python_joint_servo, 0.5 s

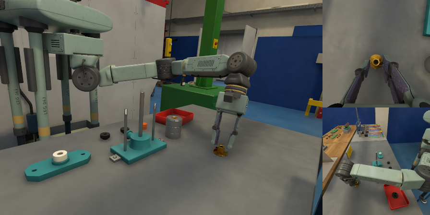R joints -41 100 88 69 63 87 66, 841 -12 39, -3 -34 -94, -100 8 0, 32. Torso joints 605. Base. Camera 899 -559 273, -44 86 -27, 88 47 7
arm.servo_j([-0.724, 1.752, 1.535, 1.199, 1.093, 1.526, 1.156])
arm.gripper.move(0.032)
torso.move(0.605)
base.move(0.000, 0.000, 0.000)

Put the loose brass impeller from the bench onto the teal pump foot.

arm.servo_j([-0.726, 1.744, 1.539, 1.203, 1.098, 1.518, 1.157])
arm.gripper.move(0.000)
